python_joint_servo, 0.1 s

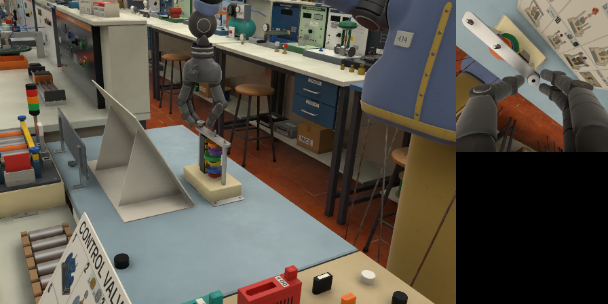R joints 123 45 -131 119 -65 12 -151, 664 -290 187, 0 0 -100, 64 -77 0, 28, tips 0 -26 176, 15 25 178, -15 25 178. Torso joints 697. Base. Camera 1208 801 567, -47 -80 -37, -87 49 3
arm.servo_j([2.155, 0.781, -2.284, 2.085, -1.141, 0.218, -2.632])
arm.gripper.move(0.028)
arm.move_thumb(0.000, -0.026, 0.176)
arm.move_index(0.015, 0.025, 0.178)
arm.move_middle(-0.015, 0.025, 0.178)
torso.move(0.697)
base.move(0.000, 0.000, 0.000)

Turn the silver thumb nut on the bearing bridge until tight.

arm.servo_j([2.148, 0.784, -2.277, 2.083, -1.146, 0.214, -2.862])
arm.gripper.move(0.029)
arm.move_index(0.015, 0.026, 0.178)
